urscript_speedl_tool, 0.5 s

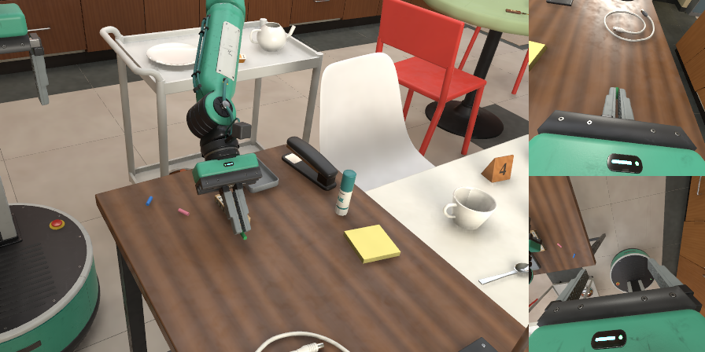R -335 328 582, 0 100 0, -85 0 -53, 110. L 7 563 629, 32 62 -72, -91 1 -41, 5. Camera 1386, 5 58 81, 100 -8 0

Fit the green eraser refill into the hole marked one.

speedl(in_tool([0.000, 0.001, 0.000, 0.00, 0.00, 0.00]), a=5) # right
rq_move(0) # right
speedl(in_tool([-0.035, -0.019, -0.092, 0.34, -1.08, -0.57]), a=5) # left
rq_move(254) # left
